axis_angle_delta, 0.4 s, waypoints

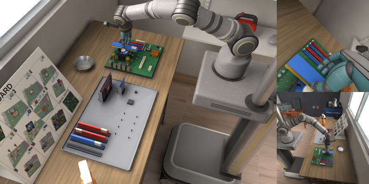R 566 -74 86, 1 22 -98, -5 -97 -22, 27, tips 13 20 105, 20 60 106, 5 59 105. Base. Camera 205 906 926, 18 -63 -76, -95 -31 3

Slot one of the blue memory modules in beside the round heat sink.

position: -0.2 -0.2 -0.2; rotation: 1.00 -0.02 0.06 7.8; gripper: 2.4; thumb: 0.0 0.2 0.0; index: -0.1 -0.2 0.0; middle: 0.0 -0.1 0.0
base: 0.0 0.0 0.0
